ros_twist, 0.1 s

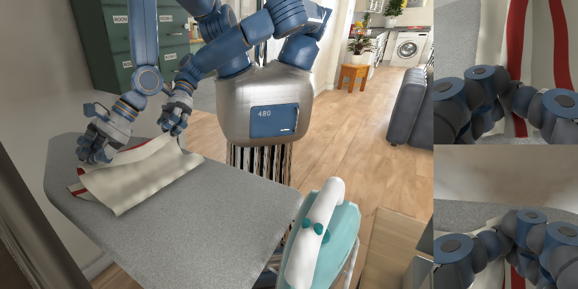R 446 -546 987, 40 -63 -66, -74 -65 18, 0, tips 0 -6 111, 16 6 113, -17 10 115. L 314 -375 989, 67 -41 -62, -67 -69 -28, 0, tips 0 8 111, 15 -6 113, -16 -11 115. Camera 958 -319 1254, -88 11 -46, 15 99 -4

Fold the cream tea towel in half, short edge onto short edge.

right_twist: {linear: {x: -0.065, y: -0.067, z: -0.114}, angular: {x: 0.00, y: 0.00, z: 0.00}}
right_gripper: {position: 0.000}
right_thumb: {thumb_x: 0.000, thumb_y: 0.000, thumb_z: 0.000}
right_index: {index_x: 0.000, index_y: 0.000, index_z: 0.000}
right_middle: {middle_x: 0.000, middle_y: 0.000, middle_z: 0.000}
left_twist: {linear: {x: -0.051, y: -0.042, z: -0.115}, angular: {x: 0.00, y: 0.00, z: 0.00}}
left_gripper: {position: 0.000}
left_thumb: {thumb_x: 0.000, thumb_y: 0.000, thumb_z: 0.000}
left_index: {index_x: 0.000, index_y: 0.000, index_z: 0.000}
left_middle: {middle_x: 0.000, middle_y: 0.000, middle_z: 0.000}
